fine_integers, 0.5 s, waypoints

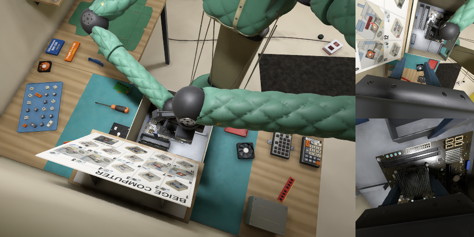R 609 32 42, 0 0 -100, 34 -94 0, 69. L 714 187 461, 0 0 -100, -94 -34 0, 46. Base. Camera 901 297 1138, -28 -23 -93, -60 80 -1
60940,3204,4178,-30936,-5344,-58,6941,71406,18748,46135,25694,-17994,-17,4624,0,0,0

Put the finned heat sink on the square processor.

61029,3114,4505,-30988,-5348,-160,5958,71448,18754,46117,25688,-17992,-16,4624,-2,0,-3
